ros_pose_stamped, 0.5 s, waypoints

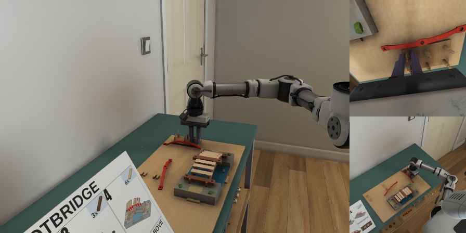R 747 -214 35, 0 0 -100, 100 -1 0, 17. Base. Camera 416 765 529, 37 -86 -35, -92 -39 -3
pose: {position: {x: 0.7474, y: -0.2138, z: 0.0354}, orientation: {x: -0.710, y: -0.704, z: 0.000, w: 0.000}}
gripper: {position: 0.0170}
base: {forward: 0.0000, left: 0.0000, turn_left: 0.000}

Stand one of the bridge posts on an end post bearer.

pose: {position: {x: 0.7474, y: -0.2138, z: 0.0469}, orientation: {x: -0.710, y: -0.704, z: 0.000, w: 0.000}}
gripper: {position: 0.0069}
